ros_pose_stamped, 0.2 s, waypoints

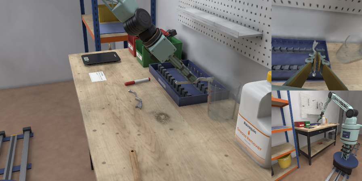R -108 -1049 471, 0 -68 -73, -100 1 0, 5. Base. Camera -1220 -653 970, 89 -12 -43, -15 -99 -2
pose: {position: {x: -0.1078, y: -1.0494, z: 0.4709}, orientation: {x: 0.657, y: -0.660, z: 0.256, w: 0.259}}
gripper: {position: 0.0046}
base: {forward: 0.0000, left: 0.0000, turn_left: 0.000}

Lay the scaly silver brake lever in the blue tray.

pose: {position: {x: -0.1081, y: -1.0504, z: 0.4706}, orientation: {x: 0.657, y: -0.659, z: 0.258, w: 0.259}}
gripper: {position: 0.0003}
base: {forward: -0.0001, left: 0.0000, turn_left: 0.000}
